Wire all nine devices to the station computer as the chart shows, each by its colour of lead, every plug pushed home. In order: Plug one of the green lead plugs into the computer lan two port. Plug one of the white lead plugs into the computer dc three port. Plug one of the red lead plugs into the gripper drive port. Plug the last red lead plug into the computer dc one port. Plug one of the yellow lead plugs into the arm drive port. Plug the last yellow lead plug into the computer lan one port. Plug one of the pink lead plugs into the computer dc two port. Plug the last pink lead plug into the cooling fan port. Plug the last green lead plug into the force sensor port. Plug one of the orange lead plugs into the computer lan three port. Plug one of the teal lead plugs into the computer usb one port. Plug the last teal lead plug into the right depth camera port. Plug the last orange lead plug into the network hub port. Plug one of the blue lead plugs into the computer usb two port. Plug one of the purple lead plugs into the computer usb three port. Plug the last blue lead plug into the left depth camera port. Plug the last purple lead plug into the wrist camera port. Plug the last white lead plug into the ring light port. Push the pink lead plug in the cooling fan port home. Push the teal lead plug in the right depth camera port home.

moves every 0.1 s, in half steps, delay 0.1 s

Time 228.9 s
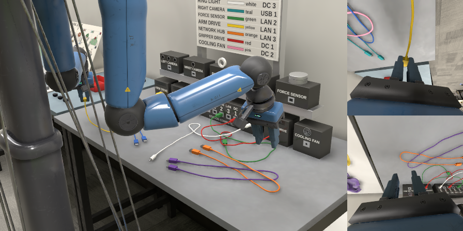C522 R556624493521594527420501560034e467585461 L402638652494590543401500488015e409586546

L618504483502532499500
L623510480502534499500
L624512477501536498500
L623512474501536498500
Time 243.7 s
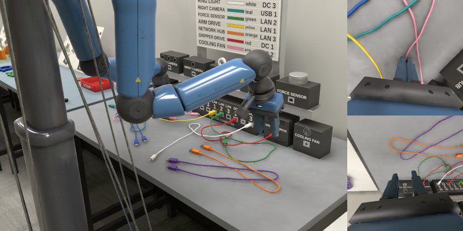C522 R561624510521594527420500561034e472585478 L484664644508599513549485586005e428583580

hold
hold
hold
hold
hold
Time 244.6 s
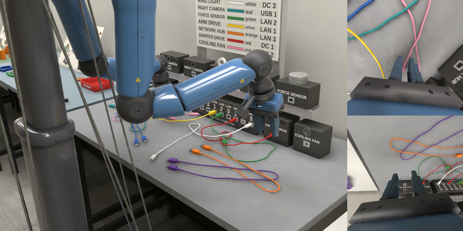C522 R561624510521594527420500561034e472585478 L485659643509599511548486586018e427584578

L520462481468502476500
L530468482462502468500
L533472487466504469500
L527474493475504474500
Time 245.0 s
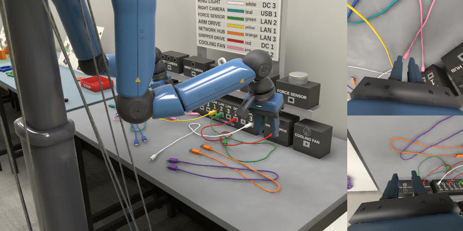C522 R561624510521594527420500561034e472585478 L490651639530594486549498587018e427583583

L516482496486502483500
L506492500
hold
hold
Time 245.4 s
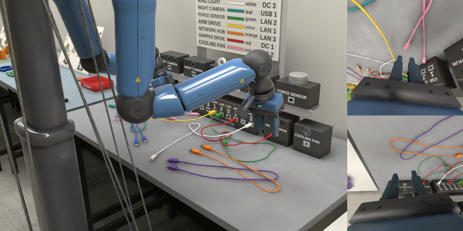C522 R561624510521594527420500561034e472585478 L493649639537591480550499587018e428582585

L498500499498500499512
hold
L500498500500500500500
hold
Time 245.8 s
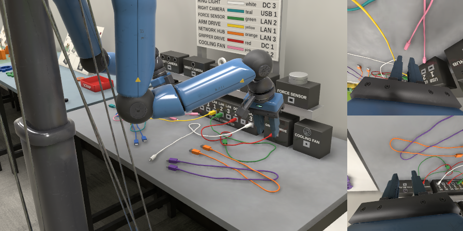C522 R561624510521594527420500561034e472585478 L492649639537591479550500587018e428582585

hold
hold
L500500500
L499512502500506500500
L497528503500518500500
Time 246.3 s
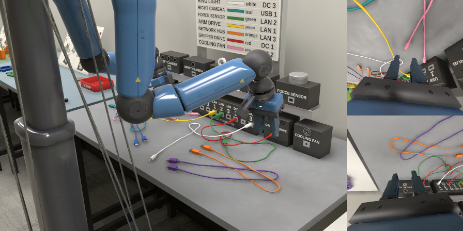C522 R561624510521594527420500561034e472585478 L492649639537591479550500587030e428582586

L497542503500524500500
L497552503500522500500
L497550503500516500500
L499538502
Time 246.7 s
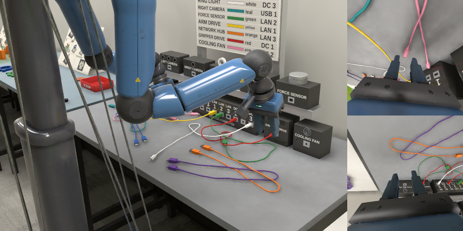C522 R561624510521594527420500561034e472585478 L492659639533590473564500577030e432579593

L500522500
L498508499
L498502499500500500500
hold
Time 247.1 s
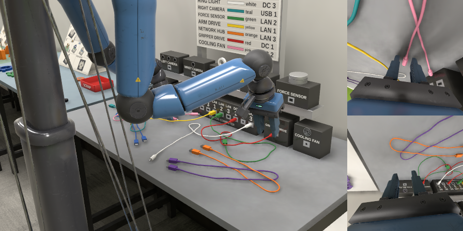C522 R561624510521594527420500561034e472585478 L492663640532590472565500576030e433578594

L500498500500500500470
hold
L500500500
hold
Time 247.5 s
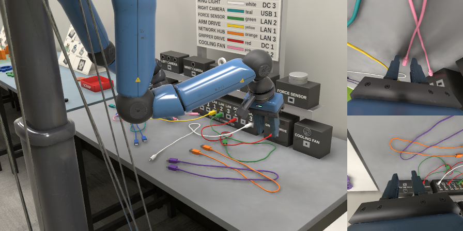C522 R561624510521594527420500561034e472585478 L492663640532590472565500576030e433578594

hold
hold
hold
hold
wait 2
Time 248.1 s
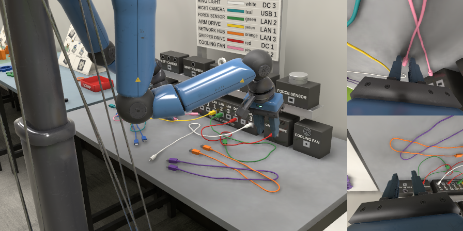C522 R561624510521594527420500561034e472585478 L492663640532590472565500576011e433578594

hold
L500486500
L502466501501500498500
L504442501
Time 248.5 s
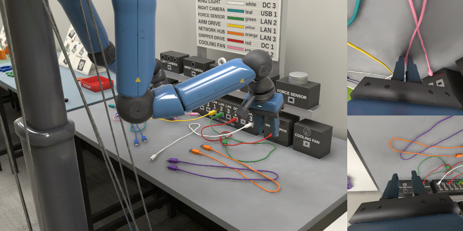C522 R561624510521594527420500561034e472585478 L492661640532590472565500576011e432579593

L502420499500498500500
L507428485500488508500
L516454467501472517500
L526484456502460521500
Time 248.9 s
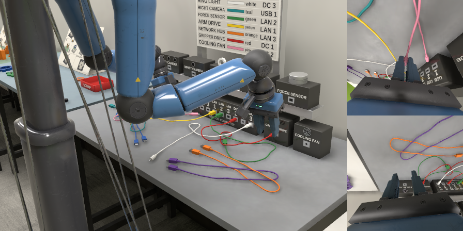C522 R561624510521594527420501561034e472585478 L493646638531592476559502581011e430582586

L533506452504454520500
L538516449507452517500
L542516450509452513500
L544516451508454509500
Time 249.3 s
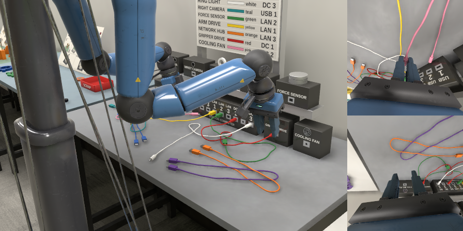C522 R561624510521594527420500561034e472585478 L501648627523597490527504596011e429584577

L548512452509454505500
L552508451510454501500
L559506451509456497500
L564504448509458492500
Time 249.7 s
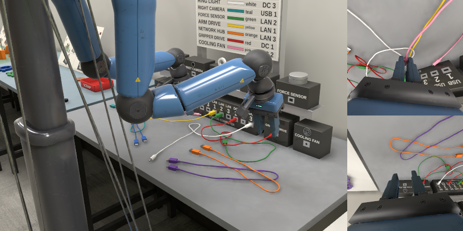C522 R561624510521594527420501561034e472585478 L512650616521598505491497600011e431584573

L566502447509458490500
L569500443506458487500
L572496442505460483500
L575498445503462482500
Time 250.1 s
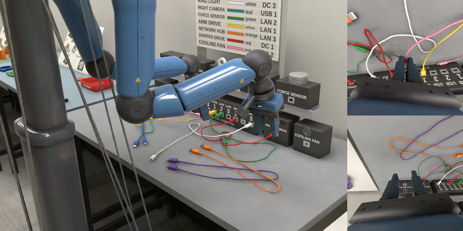C522 R561624510521594527420501561034e472585478 L527651604525595518460493591011e438583570

L580500449502464480500
L579504465499472481500
L570510490498482487500
L555516510498490493500
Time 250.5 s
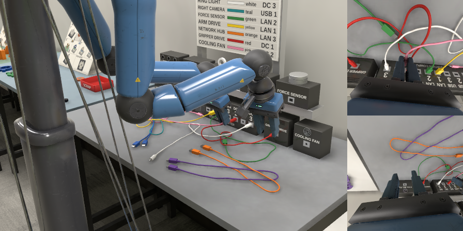C522 R561624510521594527420501561034e472585478 L545652594532591527439499579011e451578568

L538518520
L520512516500498500500
hold
hold
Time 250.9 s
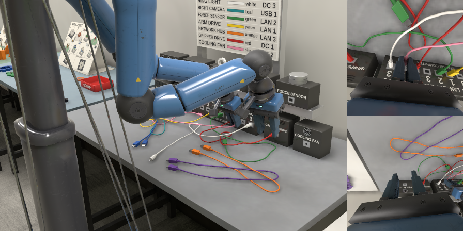C522 R561624510521594527420500561034e472585478 L552655598533590527436500577011e459574570

L498498499
hold
L503500503
L506500508
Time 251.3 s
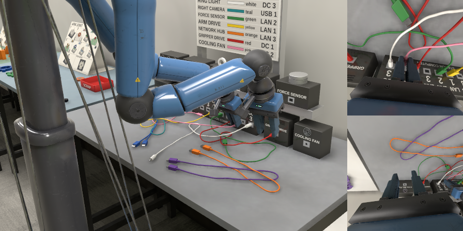C522 R560624510521594527420500561034e472585478 L552655597533590528436500577011e459574570

L510500509
L510500509
L510500509
L514498510
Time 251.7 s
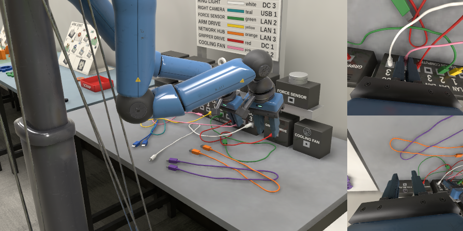C522 R561624510521594527420500561034e472585478 L554655600533590527436500577011e462572571

L517500513
L520500516
L520500516
hold
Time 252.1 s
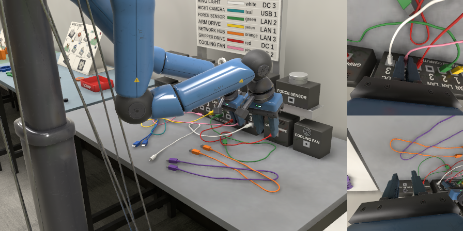C522 R560624509522594527420501561034e471585478 L556655601532591527436500577011e466568573

L508500507
L500500500
L495500496
hold
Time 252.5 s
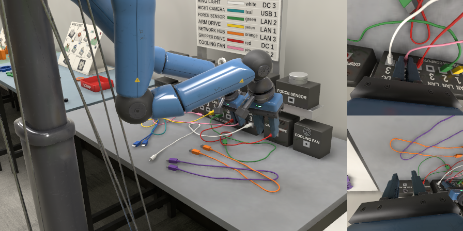C522 R561624510521594527420500561034e472585478 L556655601533591527436500577011e464571572

hold
L496498499500500500514
L497498497499500502505
hold
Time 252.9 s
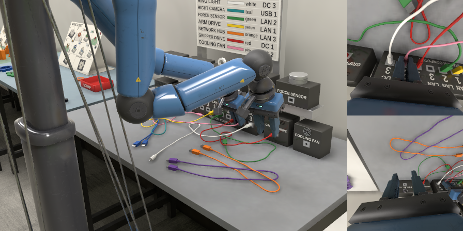C522 R561624510521594527420500561034e472585478 L556655601533590527436500577011e464570572

L497500497500500500500
hold
hold
hold
